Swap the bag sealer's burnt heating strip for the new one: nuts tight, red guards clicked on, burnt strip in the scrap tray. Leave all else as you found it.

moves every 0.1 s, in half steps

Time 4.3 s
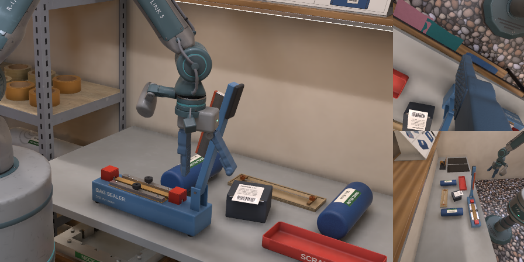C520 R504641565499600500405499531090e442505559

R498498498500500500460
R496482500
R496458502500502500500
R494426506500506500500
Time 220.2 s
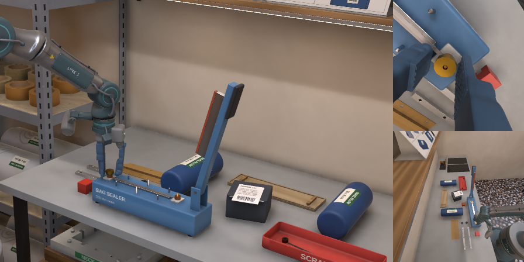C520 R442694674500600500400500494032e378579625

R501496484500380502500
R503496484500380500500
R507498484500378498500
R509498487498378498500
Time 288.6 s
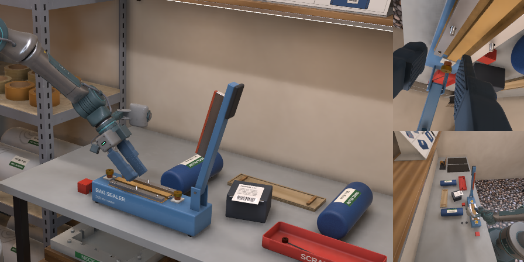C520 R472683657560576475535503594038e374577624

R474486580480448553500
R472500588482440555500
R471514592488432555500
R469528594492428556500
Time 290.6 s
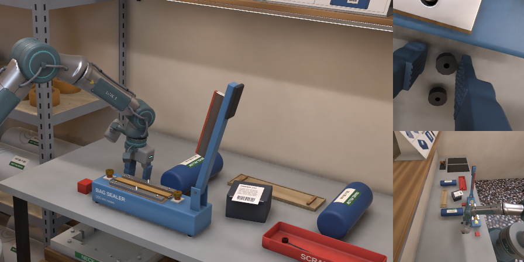C520 R460714692489599507416487553038e402597641

R500506496500500500462
R500498496
hold
hold
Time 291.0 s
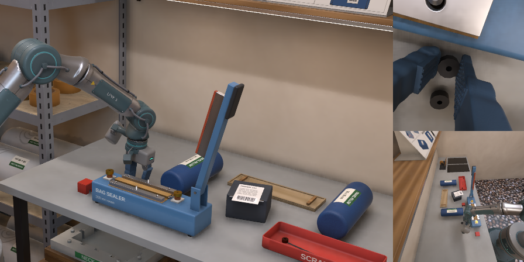C520 R460714692489599507416487553022e402598641

hold
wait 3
R498492500
R498482500500496498500
R498458496500478498500
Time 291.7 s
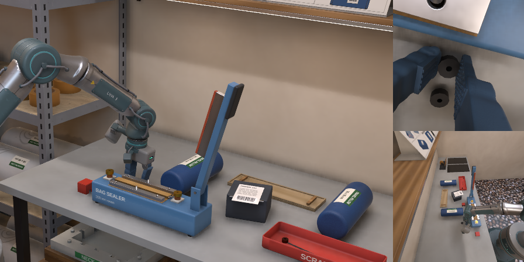C520 R460713692489599507416487553022e402597641

R499436490500456496500
R500416472498434496500
R503406454498420496500
R507412426496414498500
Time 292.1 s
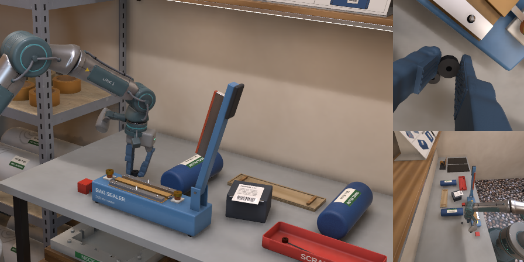C520 R461697687490600502401490511022e397591636

R511428405496412500500
R512452391496410502500
R512470385496410502500
R512486389494416502500
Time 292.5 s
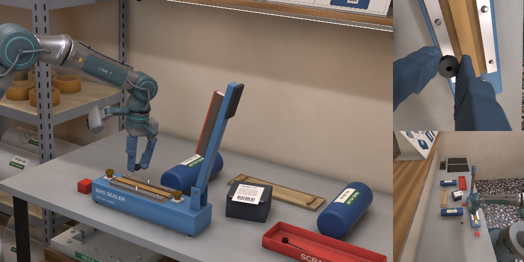C520 R464686666491600496415490448022e393585626

R511498399494426502500
R507512426494444504500
R503520454496460504500
R499516480498480502500
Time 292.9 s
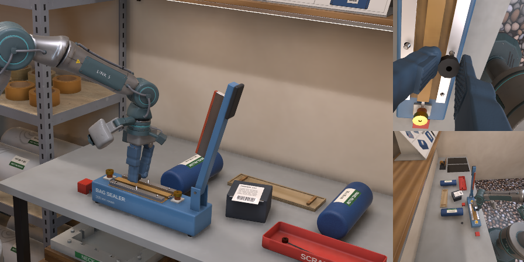C520 R466688650492599490445487418022e392584621

hold
R498498498500500498500
R498498498
hold
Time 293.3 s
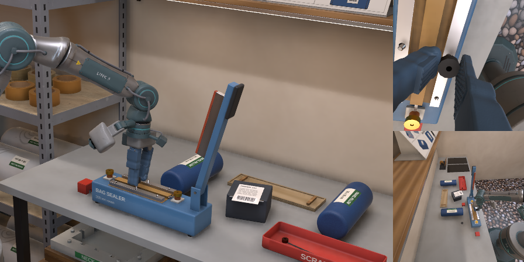C520 R466689649493599489447487416022e392584621

R498498498500500500500
R498504498
R498510498
R498516498
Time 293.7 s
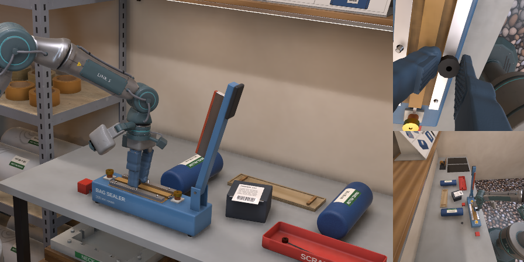C520 R466691649493599489447487416022e393584621

R498518500
R498512500
hold
hold
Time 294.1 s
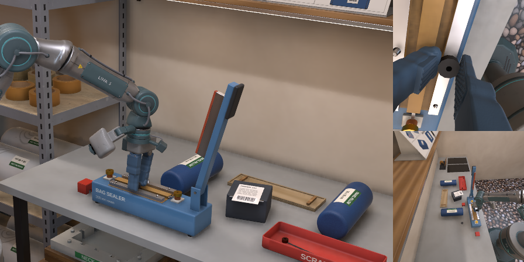C520 R466693649492599489447487416022e394585622

R494500504500548500500
R491500507500598500500
R491500509500620500500
R493500512500620500500
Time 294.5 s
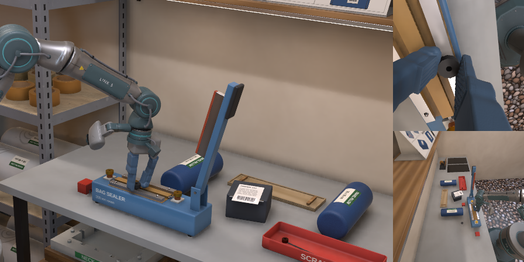C520 R465693651487599495407486466022e395586621

R497500512500622498500
R499500512500622500500
R503500512500622500500
R505500510500622498500
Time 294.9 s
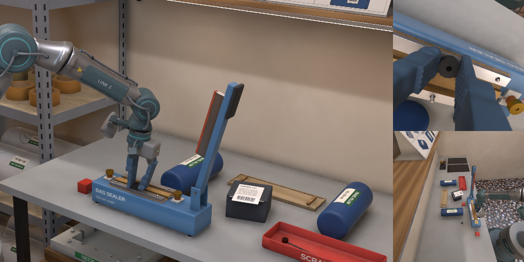C520 R465693654488599506415487551022e395585619

R507500509502622498500
R510500507502622498500
R512500505500622500500
R512500501500620500500
